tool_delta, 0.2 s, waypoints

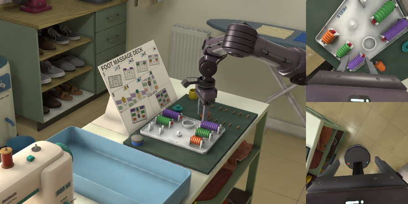R 758 761 1717, 0 100 0, 100 0 9, 110. L 235 806 1544, 0 100 -1, -22 1 98, 47. Base. Camera 897, 2 44 90, 100 -5 0

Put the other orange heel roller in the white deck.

R500500500500500500500 L473556500500500463500 B500500500
